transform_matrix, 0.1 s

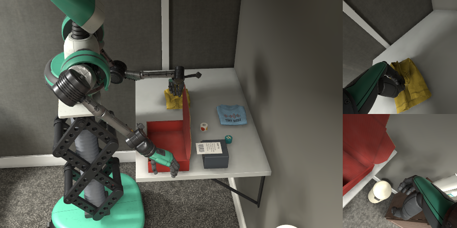R 286 -458 159, 0 0 -100, 100 -10 0, 50, tips 15 14 125, 21 79 125, 4 79 125, -13 80 121, -28 82 109. L 486 201 63, 0 0 -100, -8 -100 0, 0, tips 16 -38 124, 22 -51 126, 5 -49 125, -13 -47 122, -28 -49 109. Base. Camera 87 -1654 1381, 15 78 -61, 98 -19 0
right matrix: 0.097 0.995 -0.003 0.286 0.995 -0.097 0.003 -0.458 0.002 -0.003 -1.000 0.159; gripper: 0.050; thumb: 0.015 0.014 0.125; index: 0.021 0.079 0.125; middle: 0.004 0.079 0.125; ring: -0.013 0.080 0.121; little: -0.028 0.082 0.109
left matrix: 0.997 -0.082 0.002 0.486 -0.082 -0.997 -0.001 0.201 0.002 0.000 -1.000 0.063; gripper: 0.000; thumb: 0.016 -0.038 0.124; index: 0.022 -0.051 0.126; middle: 0.005 -0.049 0.125; ring: -0.013 -0.047 0.122; little: -0.028 -0.049 0.109
base: 0.000 0.000 0.000

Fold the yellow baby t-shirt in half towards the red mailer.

right matrix: 0.097 0.995 -0.003 0.286 0.995 -0.097 0.002 -0.458 0.002 -0.003 -1.000 0.159; middle: 0.005 0.079 0.125; little: -0.028 0.082 0.110
left matrix: 0.997 -0.082 0.002 0.485 -0.082 -0.997 -0.001 0.196 0.002 0.001 -1.000 0.053; thumb: 0.020 -0.078 0.102; index: 0.018 -0.027 0.114; middle: 0.005 -0.038 0.119
